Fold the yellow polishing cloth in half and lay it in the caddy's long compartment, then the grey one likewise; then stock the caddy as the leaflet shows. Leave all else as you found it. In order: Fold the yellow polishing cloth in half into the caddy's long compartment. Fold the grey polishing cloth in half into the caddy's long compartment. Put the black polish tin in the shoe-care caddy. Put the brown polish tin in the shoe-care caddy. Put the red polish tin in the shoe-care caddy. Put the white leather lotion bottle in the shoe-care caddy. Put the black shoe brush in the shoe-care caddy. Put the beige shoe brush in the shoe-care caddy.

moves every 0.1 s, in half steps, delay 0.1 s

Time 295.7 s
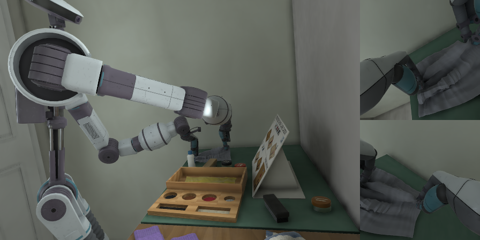C508 R557606611502600499527500596000t520547653i526565655m509556579e509520486 L510615620505600498476500403000t522451650i525431652m509446580e387582591

Lt501490497i502509497m500498498
Lt501492498i501508498
Lt500493498i500507498
Lt500493498
Li501506498
Lt501494499i501505499
L500496500
R500498500 L500486500
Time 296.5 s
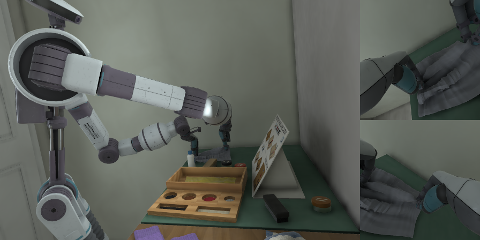C508 R557606611502600499527500596000t520547653i526565655m509556579e509520486 L510615620505600498476500403000t522451652i525432653m509444578e387582591

R500496500 L502470500t501493498i501506498
R500492500 L502454500
R500494500 L502454500t500493498
R500496500 L500466498
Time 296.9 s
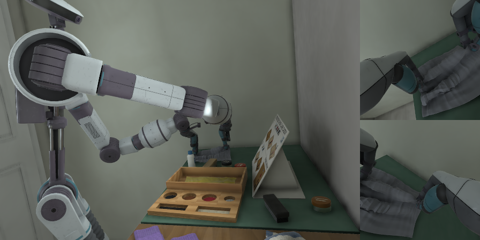C508 R557604611502600499527500596000t520547653i526565655m509556579e509519486 L511606620506600498476500403000t522451652i525432653m509444578e389581592

L500482500
hold
hold
hold
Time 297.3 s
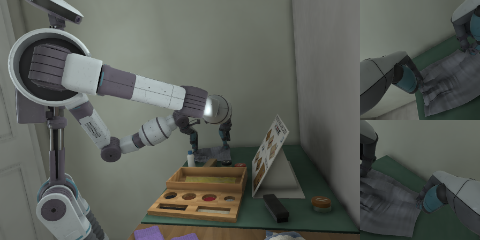C508 R557604611502600499527501596000t520547653i526565655m509556579e509519486 L511604620505600498476500403000t522450652i525431653m509444578e390581592

hold
R500488500500498500500 L500488500
R498476500500496500500 L500476500
R500456500500492500500 L502458500e512490515
R500446498500488500500 L500446498
